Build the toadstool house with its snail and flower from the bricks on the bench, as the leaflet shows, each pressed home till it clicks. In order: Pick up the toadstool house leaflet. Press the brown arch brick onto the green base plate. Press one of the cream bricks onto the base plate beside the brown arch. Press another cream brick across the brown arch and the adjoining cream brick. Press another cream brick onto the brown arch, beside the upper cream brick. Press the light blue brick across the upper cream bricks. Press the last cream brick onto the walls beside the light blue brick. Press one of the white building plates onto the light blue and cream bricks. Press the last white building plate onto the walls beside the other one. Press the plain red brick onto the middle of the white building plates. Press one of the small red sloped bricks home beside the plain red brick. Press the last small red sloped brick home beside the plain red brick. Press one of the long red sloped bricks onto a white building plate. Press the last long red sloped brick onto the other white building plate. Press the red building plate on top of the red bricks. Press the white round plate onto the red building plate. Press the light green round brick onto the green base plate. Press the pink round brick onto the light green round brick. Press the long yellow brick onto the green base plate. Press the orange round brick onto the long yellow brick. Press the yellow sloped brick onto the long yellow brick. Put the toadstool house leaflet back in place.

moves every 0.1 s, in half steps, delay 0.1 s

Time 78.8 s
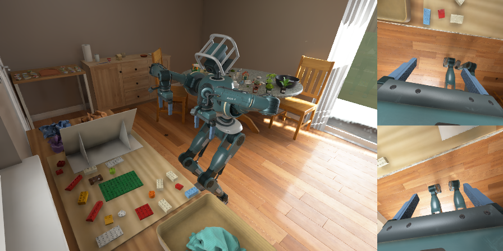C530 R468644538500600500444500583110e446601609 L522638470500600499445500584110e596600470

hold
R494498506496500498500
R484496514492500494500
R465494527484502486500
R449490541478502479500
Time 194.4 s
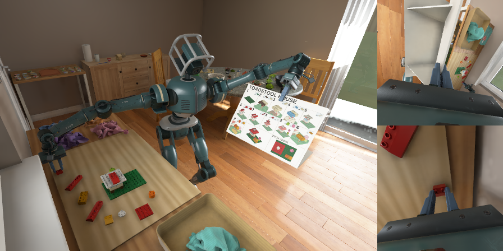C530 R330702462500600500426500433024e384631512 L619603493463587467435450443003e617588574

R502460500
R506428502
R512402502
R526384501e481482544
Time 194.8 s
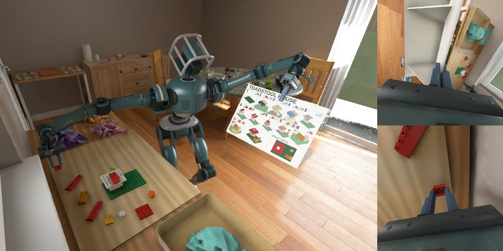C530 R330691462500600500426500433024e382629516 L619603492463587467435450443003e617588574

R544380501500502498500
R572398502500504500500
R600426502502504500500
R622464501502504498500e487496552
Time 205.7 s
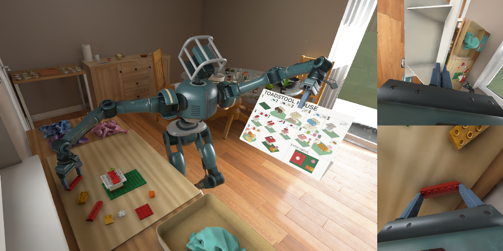C530 R359701443500600500481500402088e393628507 L634603473463587467435450443003e632588555

R520442496500490500500
R542430491500480500500
R566432488500466500500e493496522
R584444484500456500500e496500516
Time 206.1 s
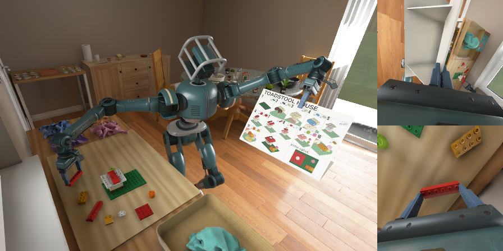C530 R363690442500600500488500401088e392626511 L634603473463587467435450443003e632588555

R595454480500450500500e498502506
R601460478500448498500
R601462478500450498500
R599464480500450498500
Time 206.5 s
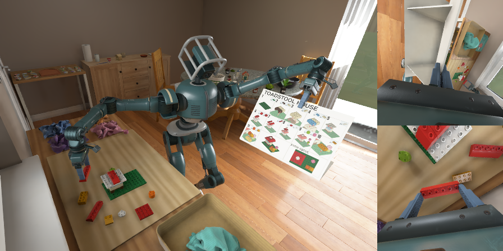C530 R382680438500600500523500403088e392626513 L634603473463587467435450443003e632588555

R590470482500454500500
R578480484500460500500
R558492487500470498500
R538504493502480498500
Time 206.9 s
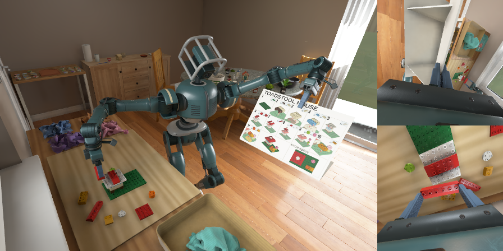C530 R402673434499600500554500416088e393626509 L634603473463587467435450443003e632588555

R520510496500490500500
R506510498500496500500
R498508500
hold
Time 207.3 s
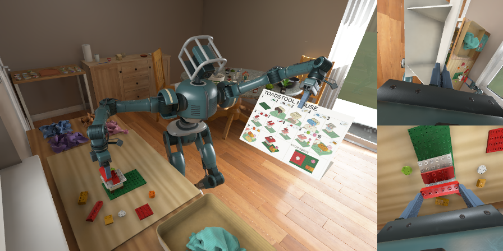C530 R407675433500600500562500421088e393626507 L634603473463587467435450443003e632588555

R500502500
hold
hold
R498512500
R498524500498502502500
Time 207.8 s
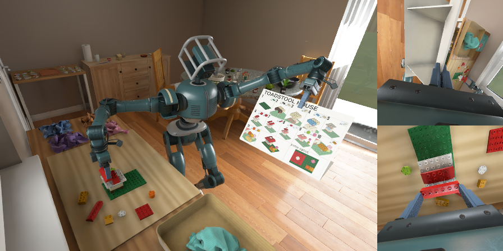C530 R407675433500600500562500421088e393626507 L634603473463587467435450443003e632588555

R498526500
R500520500
R502516502
R504516502
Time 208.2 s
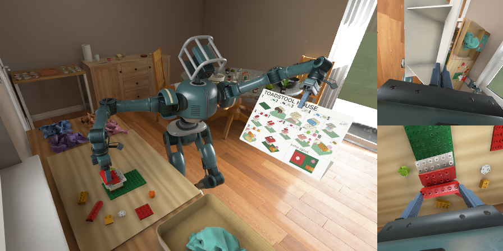C530 R407680433499600500561500421088e393625508 L634603473463587467435450443003e632588555

R502514500
R500510500
R500506500
R502504502
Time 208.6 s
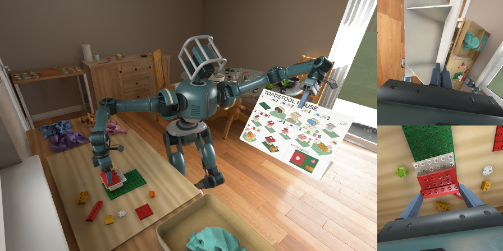C530 R407683433499600499561500421088e393625508 L634603473463587467435450443003e632588555

hold
R500508502
R498520502
R498532500
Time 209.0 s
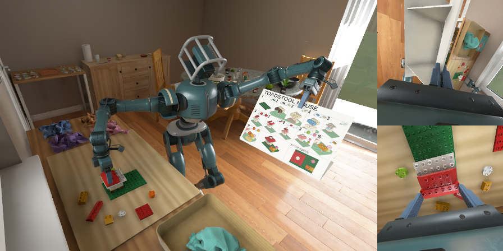C530 R407683433499600499561500421088e393625508 L634603473463587467435450443003e632588555

R498540500
R498542500
R498540500
R498542500
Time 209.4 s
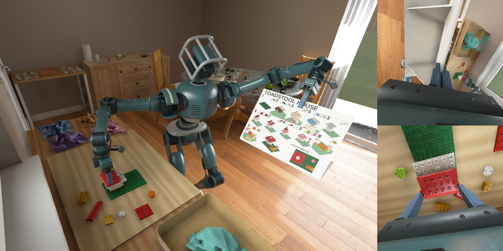C530 R407684433499600499561500421088e393625507 L635603474463586466435450443003e632588556

hold
hold
R498544500
hold
R498546500
hold
hold
R498548500
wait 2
R498546500506500500500
R498544500508500502500
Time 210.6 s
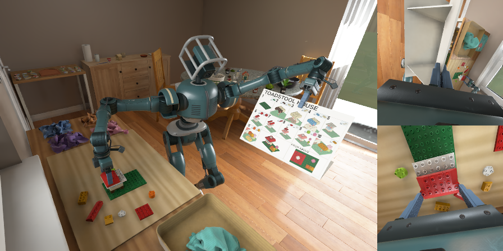C530 R407684433499600499561500421088e393625507 L635603474463586466435450443003e632588555

hold
R498542500
R498542500500500498500e498508502
R498542500494500494500
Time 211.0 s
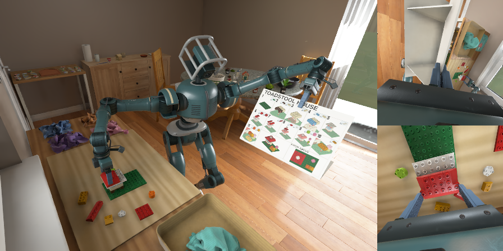C530 R407684433499600499561500421088e393625507 L635603474463586466435450443003e632588555

R500542500494500492500
R500542500494500494500
R500542500502500498500
R500542500508500502500
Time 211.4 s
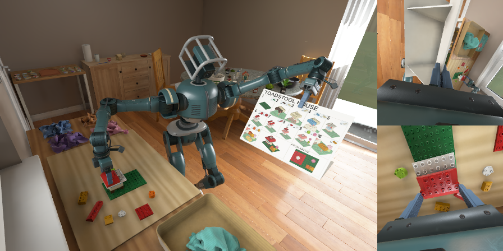C530 R407684433499600498561499421088e393626508 L635603474463586466435450443003e632588555

R500542500506500502500
R498542500502500500500
hold
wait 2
R500544500
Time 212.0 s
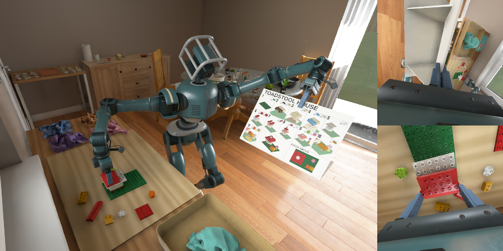C530 R407684433499600499561500421088e393626507 L635603474463586466435450443003e632588555

R500546500
R500548500
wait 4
R500548500500500504500
R500546500496500506500
R500544500496500506500
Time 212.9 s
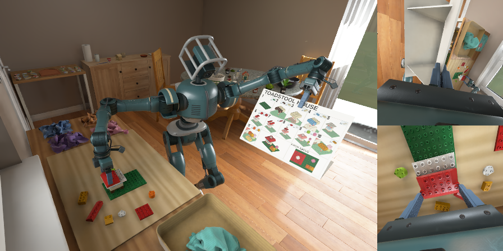C530 R407684433497600498561500421088e393626507 L635603474463586466435450443003e632588555

R500546500500500502500
R500546500506500492500
R500546500510500486500
R500546500510500488500
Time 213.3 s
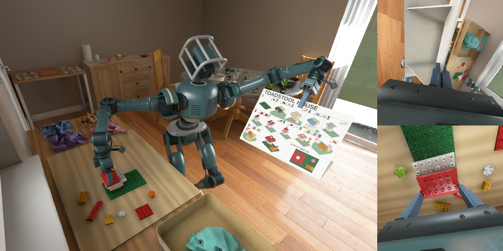C530 R407684433498600498561500421088e393626508 L635603474463586466435450443003e632588555

R500544500504500496500
R500544500498500504500
R500544500494500510500
hold
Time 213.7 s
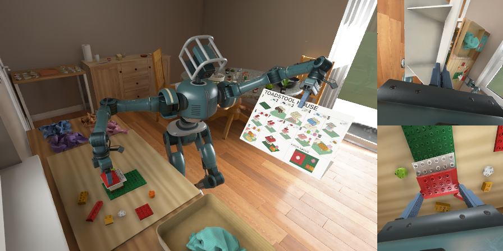C530 R407684433498600498561500421088e393626508 L635603474463586466435450443003e632588555

R500546500502500500500
hold
R500546500502500498500
hold
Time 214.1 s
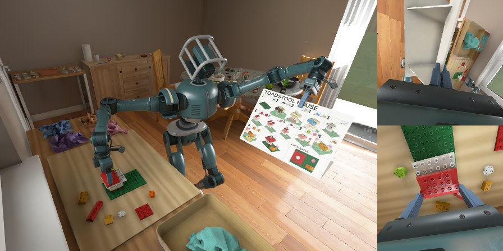C530 R407684433498600498561500421088e393626508 L635603474463586466435450443003e632588555

hold
R500522502
R500504502502500498510
R500498502
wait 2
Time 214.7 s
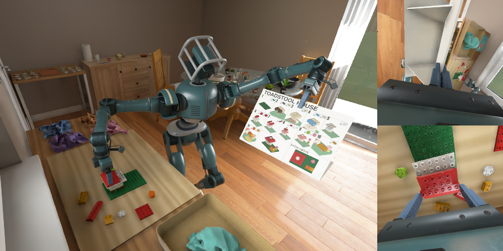C530 R407684433499600499561500421098e393626508 L634603473463587467435450442003e632588555

hold
hold
hold
R500482500
R498464496500502500500
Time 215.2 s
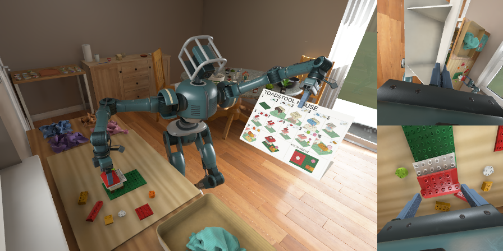C530 R407683434498600499561500421098e393625508 L634602473463587467435450443003e632588555

R495458476500516500500
R491464450500534500507
R488488428500550498500
R484514416502558498500
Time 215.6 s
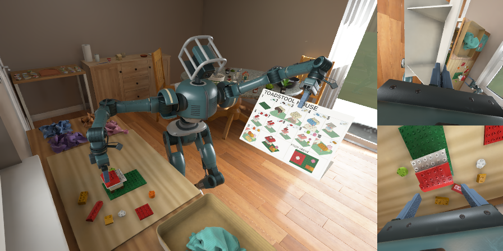C530 R406675426499600499547500412105e396627499 L634602473463587467435450443003e632588555

R482534412502562498500
R482546414500562500500
R484558426498552500500
R487566442498540500500
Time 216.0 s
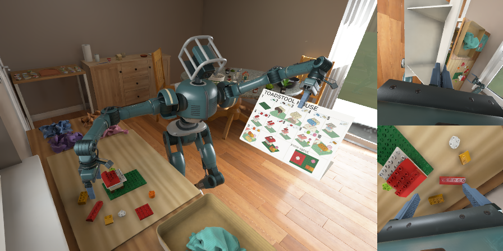C530 R403681410500600501510501400105e403630485 L634603473463587467435450443003e632588555

R491560464500524502500
R496548482498512502500
R498532494
R498518500
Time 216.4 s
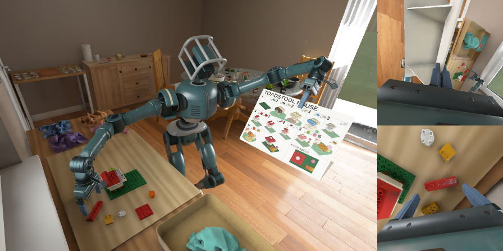C530 R401693402500600500489500401105e411633476 L634603473463587467435450443003e632588555

R500510500
hold
R500502500
hold
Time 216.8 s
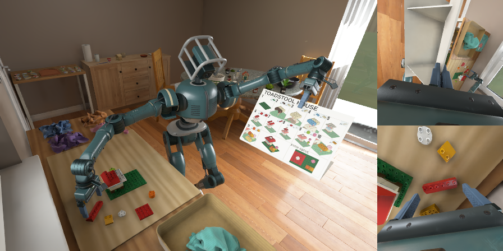C530 R401695402500600500489500401105e411634476 L634603473463587467435450443003e632588555

hold
R502514500
R504526500
R502528500
R500520500500500500492
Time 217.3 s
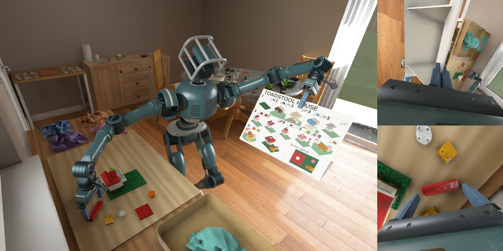C530 R402699402500600500489500401105e411635476 L634603473463587467435450443003e632588555

R500512500
R500508500
hold
R500502500
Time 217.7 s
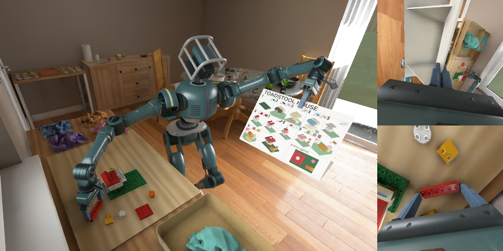C530 R402701402500600500489500401097e411636476 L634603473463587467435450443003e632588555

R500502500500500500480
hold
hold
hold
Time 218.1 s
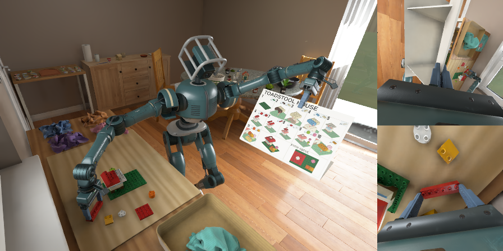C530 R402701402500600500489500401088e411636476 L634603473463587467435450443003e632588555

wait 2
R500480500
R500458500500496500500
R502428506500486500500
R504412512502470500500
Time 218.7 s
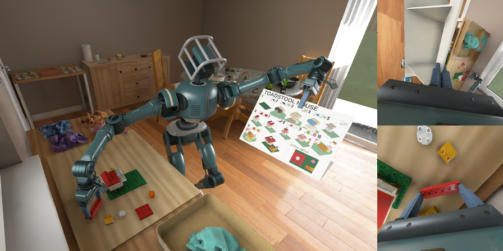C530 R402693402500600500494500400088e410634477 L634603473463587467435450443003e632588555

R508422518502450500500
R511446524500432498500
R511468528500422498500
R511480530500420500500
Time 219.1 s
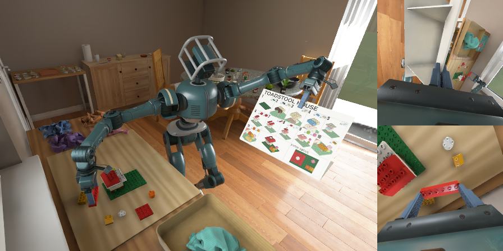C530 R404681406500600500531500405088e407631480 L634603473463587467435450443003e632588555

R513486530500420500500
R513486528500420500500
R511486528500420500500
R511488528500420500500
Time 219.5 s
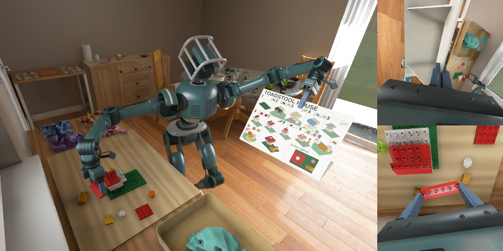C530 R406677412500600500579500438088e402629487 L634603473463587467435450443003e632588555

R513488530502420498500
R513486530502420498500
R511486528500420500500
R511486528500420500500e485498524
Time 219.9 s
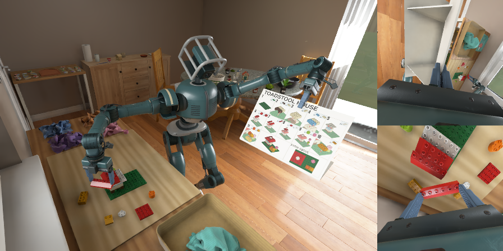C530 R409675418500600500600500492088e399628492 L634603473463587467435450443003e632588555

R513486528500420500500e487500522
R513486528500418498500e487500522
R511486530500420498500e487498522
R511486530500420500500e489500522
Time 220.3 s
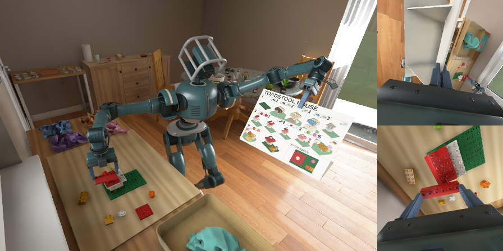C530 R412672424500600500587500549088e397627497 L634603473463587467435450443003e632588555

R511486528500420500500
R511486528502420500500
R513486528502420500500
R513486528500420500500
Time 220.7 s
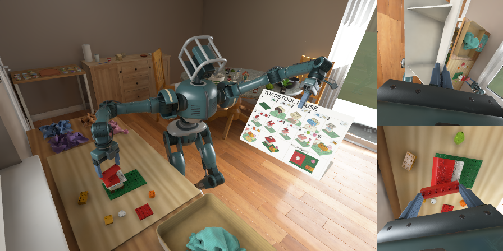C530 R414669430500600500545500589088e395627502 L634603473463587467435450443003e632588555

R511486530500420500500
R511486530500420498500
R513490528500420498500e494504518
R513496528500420500500e496504516
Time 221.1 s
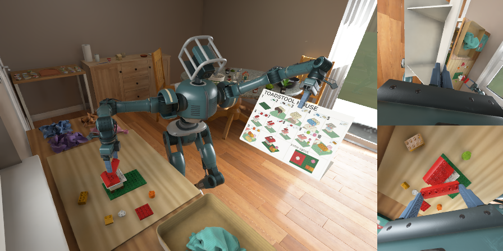C530 R417666437500600500488500599088e393626507 L634603473463587467435450443003e632588555

R511512524500428500500e496500518
R507528522502440500500e496498518
R506540514500462500500e496500518
R502542506500480500500e498498510
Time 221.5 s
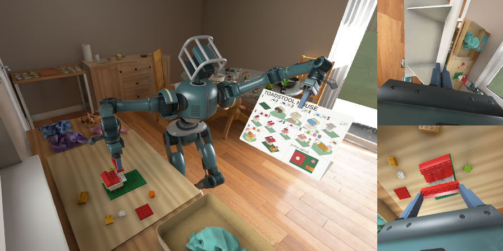C530 R419669442500600500443500582088e392627511 L634603473463587467435450443003e632588555

R500532504e498500508
R500518502
R500508500
hold
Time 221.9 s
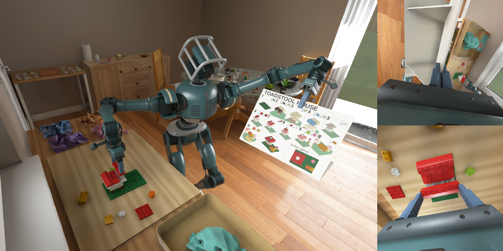C530 R419675442500600500439500579088e392627512 L634603473463587467435450443003e632588555

R500502500
hold
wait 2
R500510500
R500522502498502500500
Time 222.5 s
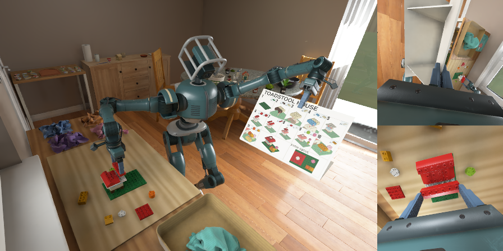C530 R419676442500600500439500579088e392626512 L634603473463587467435450443003e632588555

R500524502
R498520500
R498516498
R498516498
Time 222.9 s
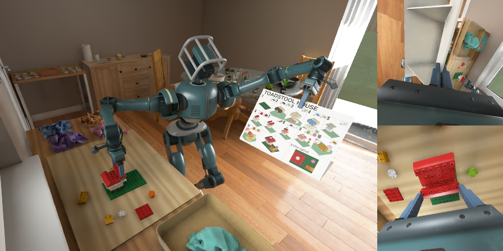C530 R419680442500600499440500580088e392626513 L634603473463587467435450443003e632588555

R498514500
R500510500
R498506500
hold
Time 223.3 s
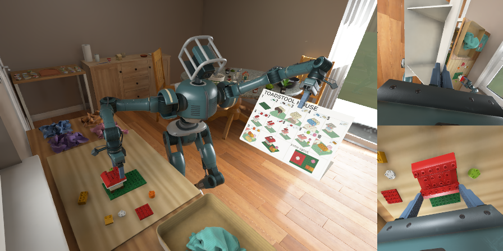C530 R419683442500600499439500580088e392626513 L634603473463587467435450443003e632588555

R498504498
R500506496
R500518498
R500532500
R498538500
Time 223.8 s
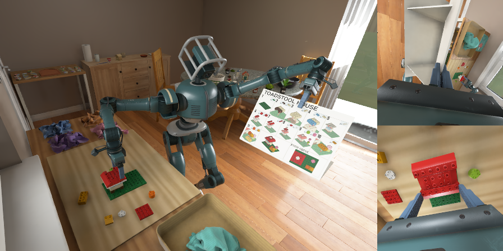C530 R419683442500600499440500580088e392626513 L634603474463587467435450443003e632588555

R498540500
R498540500
hold
hold
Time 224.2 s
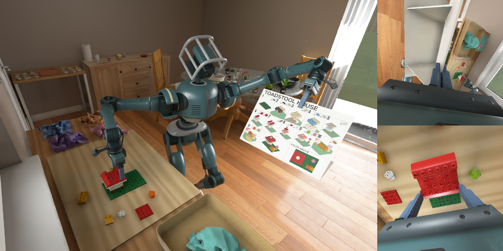C530 R419684442499600499440500580088e392626513 L635603474463586466435450443003e632588555

R498520500
R498502500502500498510
R500500500
R500500500
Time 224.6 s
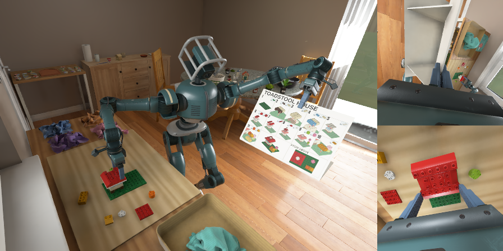C530 R419684442499600499440500580094e392626513 L634603473463587467435450443003e632588555

R500498502
hold
hold
hold
R500480500
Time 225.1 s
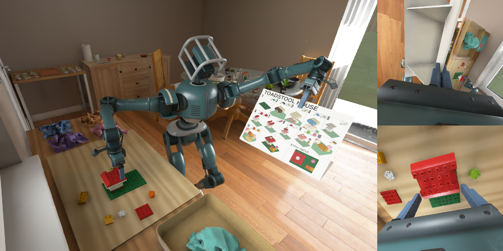C530 R419684442500600499440500580098e392626513 L634603473463587467435450443003e632588555

R504462494e500508494
R529462469
R558476439500502500475
R580506416500504500500
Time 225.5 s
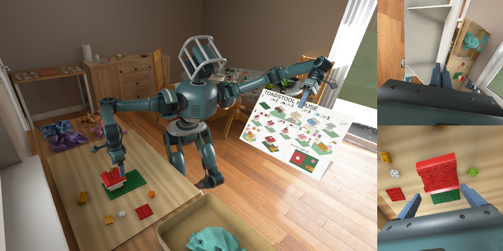C530 R421678440500600499440500580098e392627510 L634602474463587467435450443003e632588555

R588534404500506500500
R592550400
R592554402500504500500
R584554412500504500500
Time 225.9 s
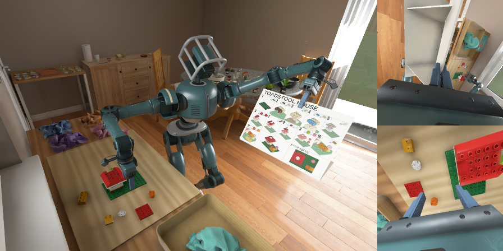C530 R439682421500600500442500582073e402629487 L634603473463587467435450443003e632588555

R570550424498504500500
R549544445
R529536465498502500500
R512524484
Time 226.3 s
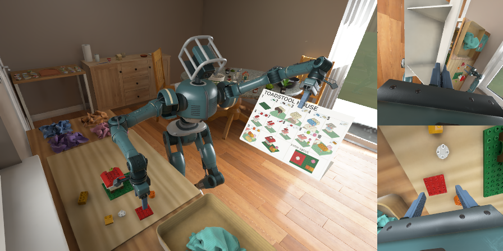C530 R454693405500600500444500583073e417634470 L634603473463587467435450443003e632588555

R504516494
R500510498
hold
R498502500
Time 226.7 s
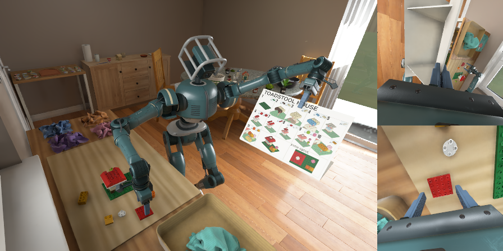C530 R456697403500600500445500583073e419635468 L634603473463587467435450443003e632588555

hold
hold
hold
R500512504
